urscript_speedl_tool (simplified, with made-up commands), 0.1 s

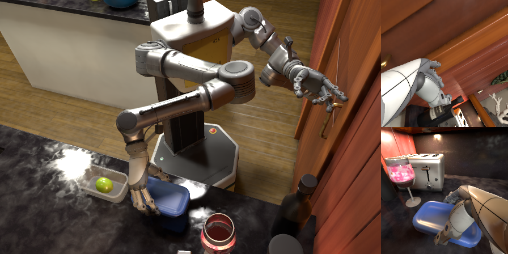R -118 818 437, 53 82 -23, -34 -4 -94, 92, tips 10 -3 134, 25 106 136, 6 106 136, -11 106 131. L 303 604 618, -41 -13 -90, -91 0 41, 61, tips 15 -29 134, 27 -141 119, 6 -72 135, -11 -113 131. Camera 901, -3 76 65, 100 4 0

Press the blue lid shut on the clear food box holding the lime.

right: speedl(in_tool([-0.104, 0.002, -0.171, 0.07, 0.07, 0.06]), a=5)
right: rq_move(65)
right: set_thumb([0.000, 0.000, 0.000])
right: set_index([0.000, 0.000, 0.000])
right: set_middle([0.000, 0.000, 0.000])
right: set_ring([0.000, 0.000, 0.000])
left: speedl(in_tool([-0.105, 0.111, 0.080, -0.31, -0.17, 0.08]), a=5)
left: rq_move(103)
left: set_thumb([0.000, 0.000, 0.000])
left: set_index([0.000, 0.000, 0.000])
left: set_middle([0.000, 0.000, 0.000])
left: set_ring([0.000, 0.000, 0.000])
